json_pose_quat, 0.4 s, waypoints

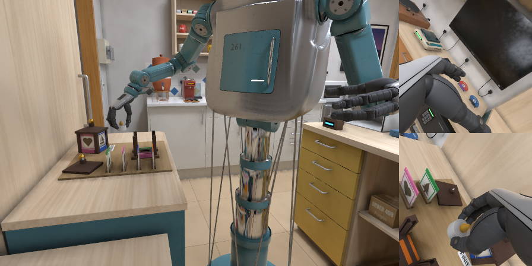R 273 -506 145, 0 0 -100, 98 -19 0, 31, tips 16 23 124, 24 69 125, 6 69 125. L 328 307 326, 29 -95 -15, -94 -31 16, 96, tips 15 12 123, 21 -106 124, 4 -106 125. Base. Camera 834 395 375, -75 -62 -25, -64 77 1
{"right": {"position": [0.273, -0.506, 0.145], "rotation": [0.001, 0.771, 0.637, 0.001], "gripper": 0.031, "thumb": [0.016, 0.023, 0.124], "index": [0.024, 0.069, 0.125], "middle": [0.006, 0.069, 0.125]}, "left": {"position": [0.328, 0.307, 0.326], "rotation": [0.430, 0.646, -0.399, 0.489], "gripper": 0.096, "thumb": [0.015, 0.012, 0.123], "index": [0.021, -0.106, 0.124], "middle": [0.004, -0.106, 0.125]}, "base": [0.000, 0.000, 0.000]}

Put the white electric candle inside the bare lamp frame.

{"right": {"position": [0.235, -0.460, 0.145], "rotation": [0.001, 0.863, 0.505, 0.001], "gripper": 0.017, "thumb": [0.016, 0.031, 0.122], "index": [0.023, 0.065, 0.124], "middle": [0.006, 0.066, 0.124]}, "left": {"position": [0.327, 0.307, 0.326]}}
